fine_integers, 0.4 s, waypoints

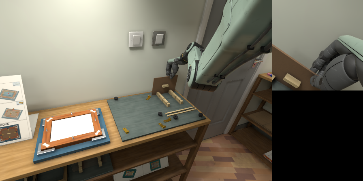R 654 -452 147, 8 -2 -100, 98 -18 8, 0, tips 20 46 148, 31 64 150, 8 64 149, -13 49 77. Base. Camera 6 258 588, 71 -48 -52, -53 -85 5
65385,-45178,14728,23699,19669,753,0,1962,4633,14773,3056,6411,14958,808,6416,14923,-1342,4871,7661,0,0,0

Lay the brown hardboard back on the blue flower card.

65390,-45191,16867,23696,19665,754,27,2261,6845,13851,2804,5285,14473,708,5382,14341,-1341,4923,7197,0,0,3
